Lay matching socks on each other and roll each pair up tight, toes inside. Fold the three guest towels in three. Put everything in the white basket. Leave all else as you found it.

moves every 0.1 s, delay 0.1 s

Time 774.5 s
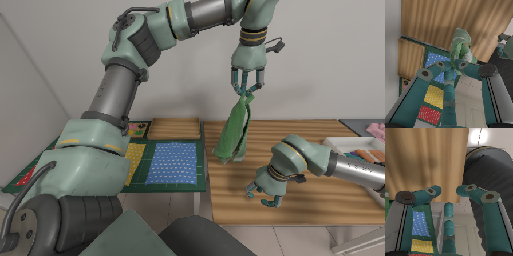C539 R563628311495600505450502413030t500477647i520512647m480511647e614557260 L546552361512597521572506430003t500517647i505499649m495498649e470515347 E537539

B503495496
B509492501
B518483501
B527473500
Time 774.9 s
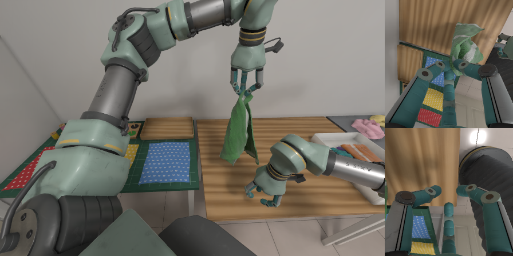C539 R559627313496600505452502413030t500477647i520512647m480511647e613555263 L541551363513597521573506431003t500517647i505499649m495498649e468514347 E537539

B534465500
B540458500
B545454500
B549451500
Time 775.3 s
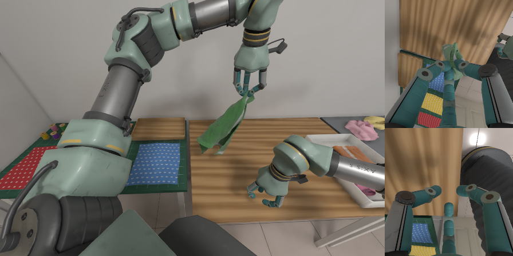C539 R565629310495600505451502413030t500477647i520512647m480511647e617557259 L547553360512597521572506431003t500517647i505499649m495498649e474515344 E537539

L495498499500500500500 B550450500
B549450501
B547452501
B544455500
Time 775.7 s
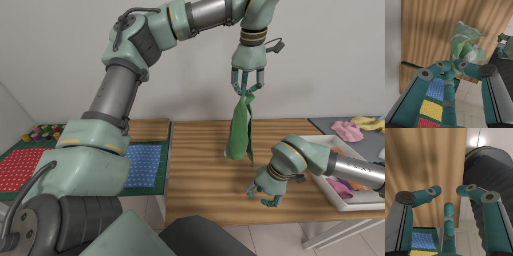C539 R561626313495600505451502413030t500477647i520512647m480511647e613554261 L544550363512597521572506431003t500517647i505499649m495498649e469512347 E537539

B540460500
B533467500
B526474500
L494498500 B517483500
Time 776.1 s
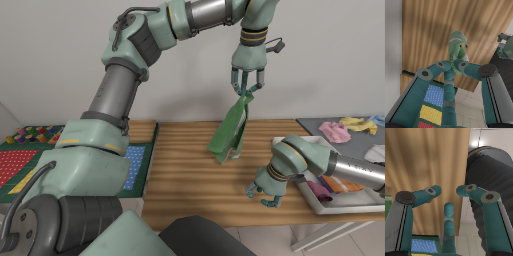C540 R560628310495600505451502413030t500477647i520512647m480511647e612556259 L543552360511597521572507431003t500517647i505499649m495498649e467515344 E537539

B508492500
hold
hold
hold
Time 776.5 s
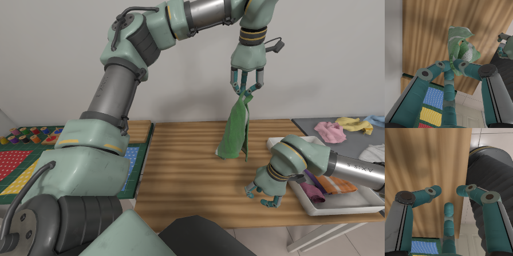C540 R554632310495600505451502413030t500477647i520512647m480511647e607560259 L537555360511597521572506431003t500517647i505499649m495498649e462518344 E537539

hold
hold
hold
hold
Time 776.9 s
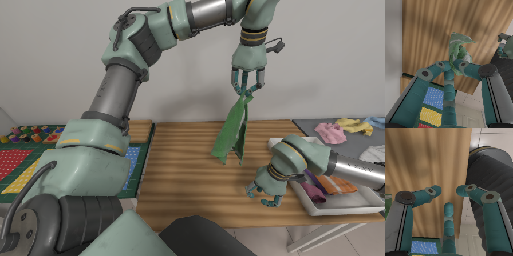C539 R560627312495600505450502413030t500477647i520512647m480511647e612555261 L543551363512597521572506430003t500517647i505499649m495498649e469513347 E537539

hold
hold
hold
hold
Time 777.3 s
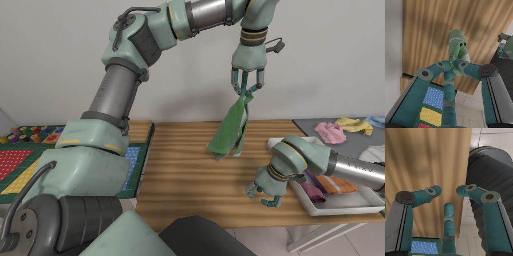C539 R562626315495600505452502412030t500477647i520512647m480511647e616555265 L544550364511597521573506432003t500517647i505499649m495498649e470513348 E537539

hold
hold
hold
hold
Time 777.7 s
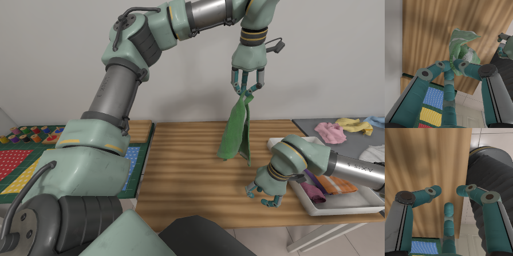C539 R562626315495600505452502412030t500477647i520512647m480511647e616555265 L544550365511597521573506432003t500517647i505499649m495498649e470513348 E537539

hold
hold
hold
hold
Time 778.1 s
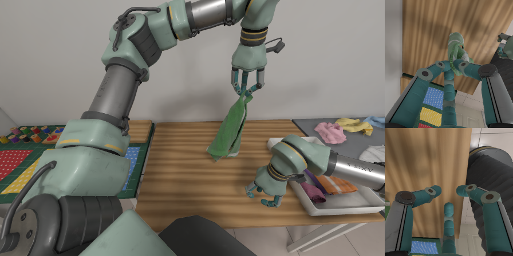C539 R562626315495600505452502412030t500477647i520512647m480511647e616555265 L544550364511597521573506432003t500517647i505499649m495498649e470513348 E537539

hold
hold
hold
hold
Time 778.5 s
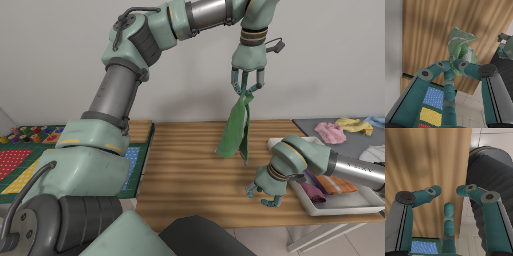C539 R562626315495600505452502412030t500477647i520512647m480511647e616555265 L544550365511597521573506432003t500517647i505499649m495498649e470513348 E537539

hold
hold
hold
hold
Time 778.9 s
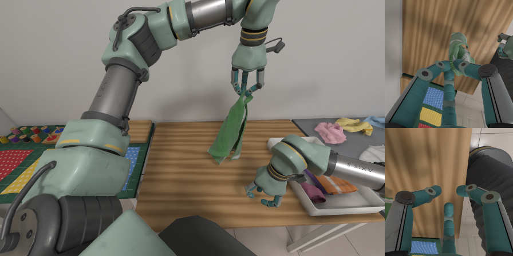C539 R562626315495600505452502412030t500477647i520512647m480511647e616555265 L544550365511597521573506432003t500517647i505499649m495498649e470513348 E537539

hold
hold
hold
hold
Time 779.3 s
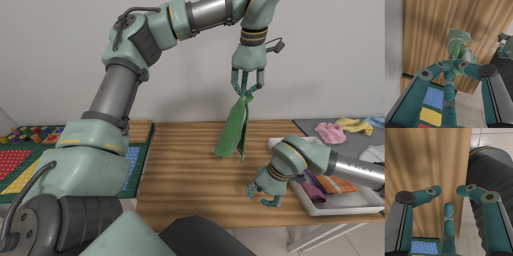C539 R562626315495600505452502412030t500477647i520512647m480511647e616555265 L544550365511597521573506432003t500517647i505499649m495498649e470513348 E537539

hold
hold
hold
hold
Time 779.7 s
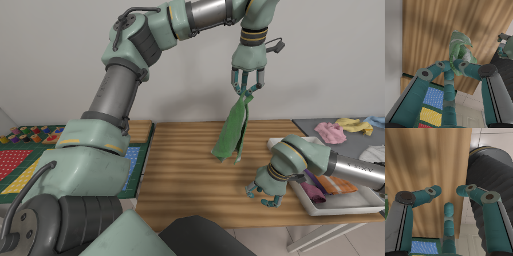C539 R562626315495600505452502412030t500477647i520512647m480511647e616555265 L544550365511597521573506432003t500517647i505499649m495498649e470513348 E537539

hold
hold
hold
hold
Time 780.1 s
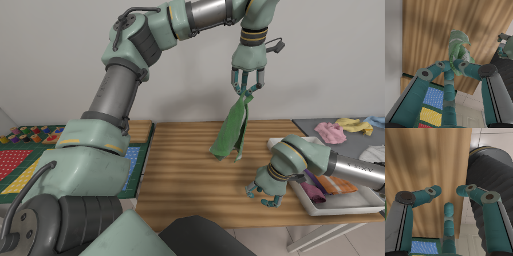C539 R562626315495600505452502412030t500477647i520512647m480511647e616555265 L544550365511597521573506432003t500517647i505499649m495498649e470513348 E537539

hold
hold
hold
hold
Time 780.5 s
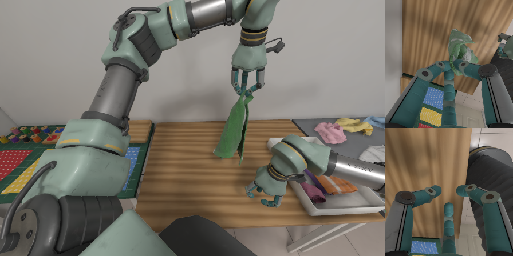C539 R562626315495600505452502412030t500477647i520512647m480511647e616555265 L544550365511597521573506432003t500517647i505499649m495498649e470513348 E537539

hold
hold
hold
hold
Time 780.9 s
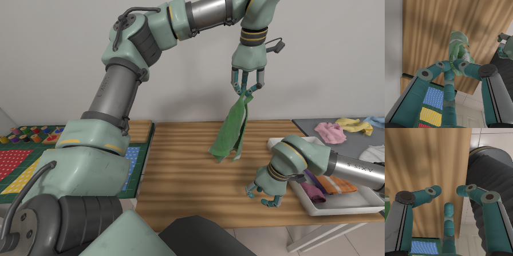C539 R562626315495600505452502412030t500477647i520512647m480511647e616555265 L544550365511597521573506432003t500517647i505499649m495498649e470513348 E537539

hold
hold
hold
hold
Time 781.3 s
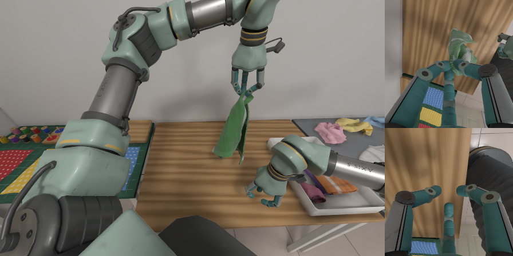C539 R562626315495600505452502412030t500477647i520512647m480511647e616555265 L544550365511597521573506432003t500517647i505499649m495498649e470513348 E537539

hold
hold
hold
hold
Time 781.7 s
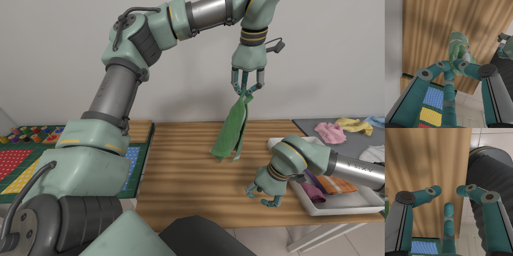C539 R562626315495600505452502412030t500477647i520512647m480511647e616555265 L544550365511597521573506432003t500517647i505499649m495498649e470513348 E537539

hold
hold
hold
hold
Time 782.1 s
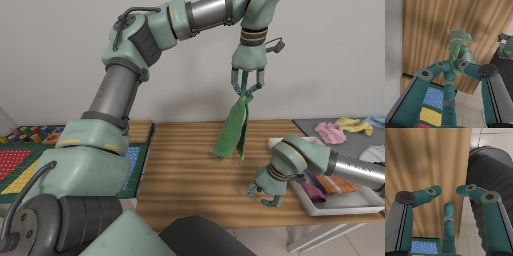C539 R562626315495600505452502412030t500477647i520512647m480511647e616555265 L544550365511597521573506432003t500517647i505499649m495498649e470513348 E537539

hold
hold
hold
hold
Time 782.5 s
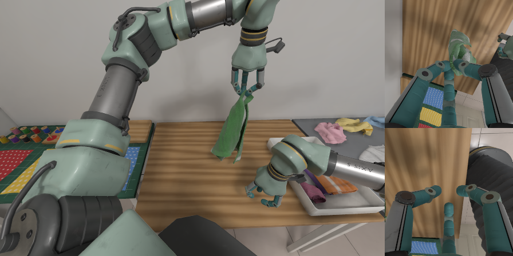C539 R562626315495600505452502412030t500477647i520512647m480511647e616555265 L544550365511597521573506432003t500517647i505499649m495498649e470513348 E537539

hold
hold
hold
hold
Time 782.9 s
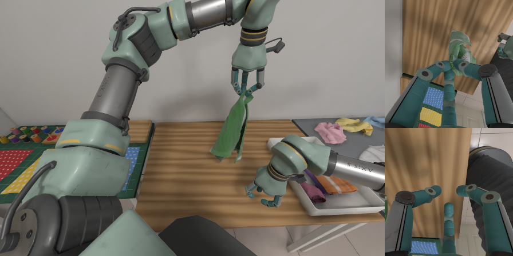C539 R562626315495600505452502412030t500477647i520512647m480511647e616555265 L544550365511597521573506432003t500517647i505499649m495498649e470513348 E537539

hold
hold
hold
hold
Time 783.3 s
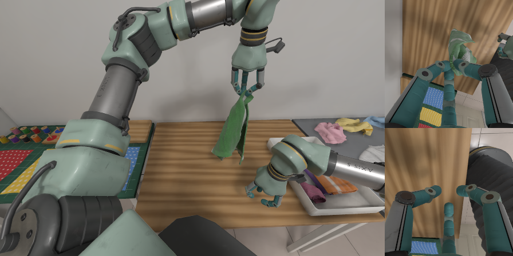C539 R562626315495600505452502412030t500477647i520512647m480511647e616555265 L544550365511597521573506432003t500517647i505499649m495498649e470513348 E537539

hold
hold
hold
hold
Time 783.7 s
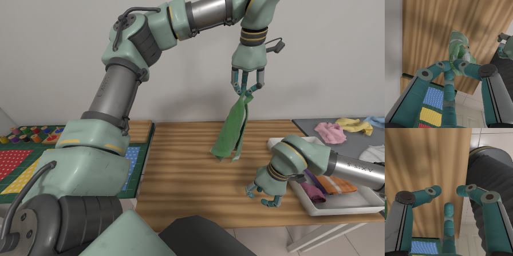C539 R562626315495600505452502412030t500477647i520512647m480511647e616555265 L544550365511597521573506432003t500517647i505499649m495498649e470513348 E537539

hold
hold
hold
hold
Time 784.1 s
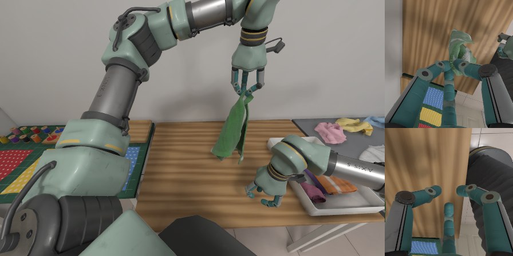C539 R562626315495600505452502412030t500477647i520512647m480511647e616555265 L544550365511597521573506432003t500517647i505499649m495498649e470513348 E537539

hold
hold
hold
hold
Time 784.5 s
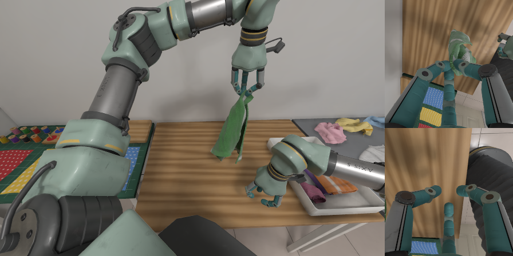C539 R562626315495600505452502412030t500477647i520512647m480511647e616555265 L544550365511597521573506432003t500517647i505499649m495498649e470513348 E537539

hold
hold
hold
hold
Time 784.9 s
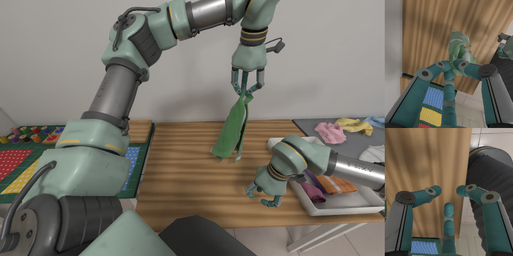C539 R562626315495600505452502412030t500477647i520512647m480511647e616555265 L544550365511597521573506432003t500517647i505499649m495498649e470513348 E537539

hold
hold
hold
L502502498
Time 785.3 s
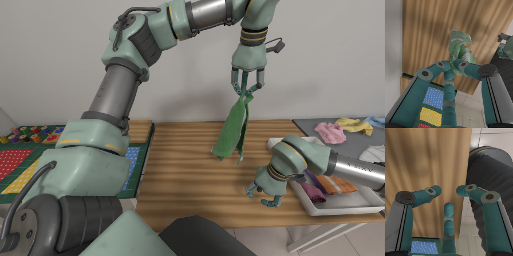C539 R562626315495600505452502412030t500477647i520512647m480511647e616555265 L544550365511597521573506432003t500517647i505499649m495498649e470513348 E537539

L504506497
L506511496
L507515495
L507518494
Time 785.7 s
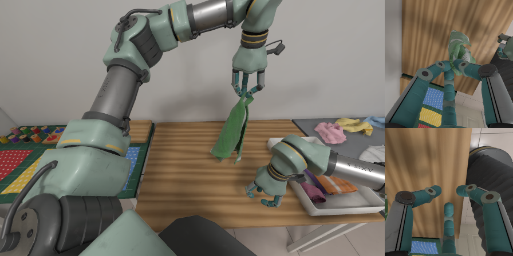C539 R562626315495600505452502412030t500477647i520512647m480511647e616555265 L545552364511597521573506432003t500517647i505499649m495498649e471514348 E537539

L506520494
L504521493
L503521493
L500521493
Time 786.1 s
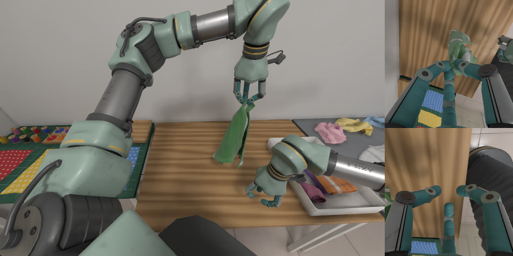C539 R562626315495600505452502412030t500477647i520512647m480511647e616555265 L547558363511597521573506432003t500517647i505499649m495498649e472517349 E537539

L497521494
L492520494499500500500
L487520494
L484518493
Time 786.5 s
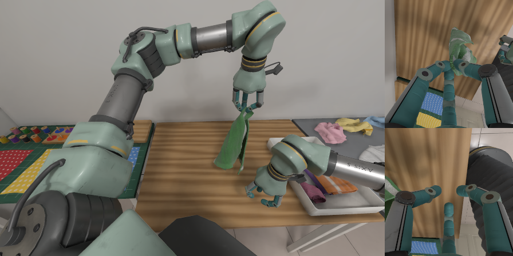C539 R562626315495600505452502412030t500477647i520512647m480511647e616555265 L547565362511597521573506432003t500517647i505499649m495498649e471521351 E537539

L482518493499500501500
L482516494
L482515494
L481514495499499501500
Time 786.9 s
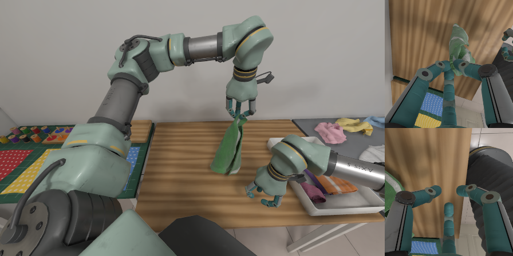C539 R562626315495600505452502412030t500477647i520512647m480511647e616555265 L542571360511597520573506432003t500517647i505499649m495498649e466525353 E537539

L480513494
L479512494
L478512494
L478511495499500500500
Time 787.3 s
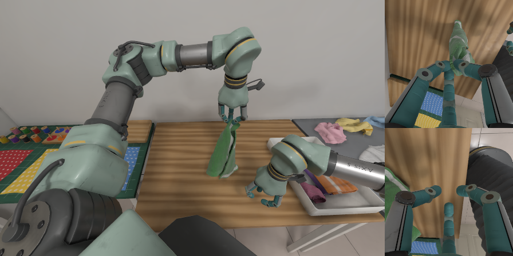C539 R562626315495600505452502412030t500477647i520512647m480511647e616555265 L536576359510598519574506433003t500517647i505499649m495498649e461528354 E537539

L479512495
L479512496
L480512496499501500500
L480512496
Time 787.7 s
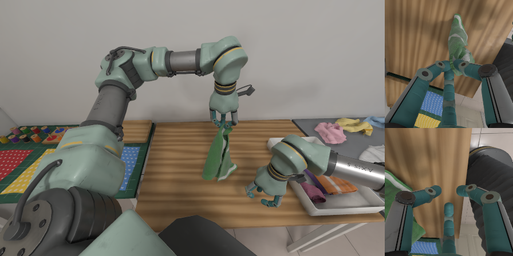C539 R562626315495600505452502412030t500477647i520512647m480511647e616555265 L529580358510598519574505433003t500517647i505499649m495498649e454531354 E537539

L479513496499500499500
L479513495499500499500
L479513496498500498500
L480513496
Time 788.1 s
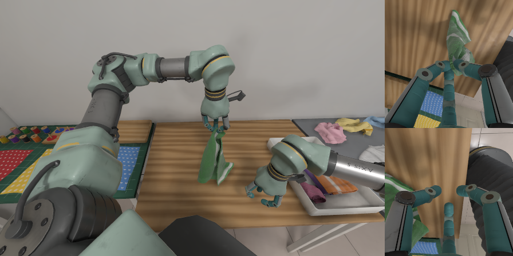C539 R562626315495600505452502412030t500477647i520512647m480511647e616555265 L523584357511598518573504432003t500517647i505499649m495498649e447535354 E537539

L481513496
L486509496499500499500
hold
hold
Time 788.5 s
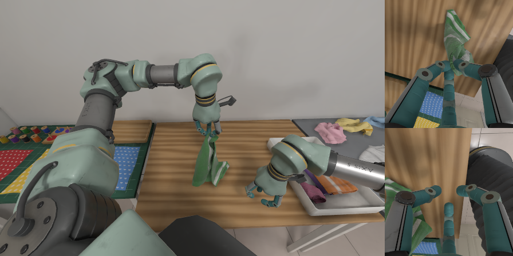C539 R562626315495600505452502412030t500477647i520512647m480511647e616555265 L517589356512598516573502432003t500517647i505500649m495498649e441539353 E537539

hold
hold
hold
L500499499
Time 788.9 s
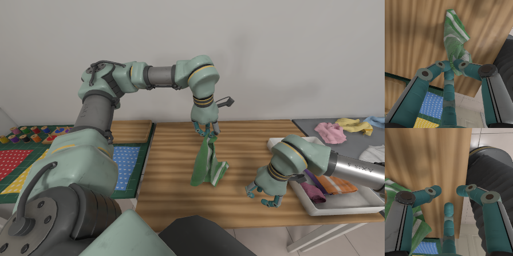C539 R563626315495600505452502412030t500477647i520512647m480511647e616555265 L516589356513598516573501432003t500517647i505500649m495498649e439539353 E537539

hold
hold
L494504499500501499500
L488508498
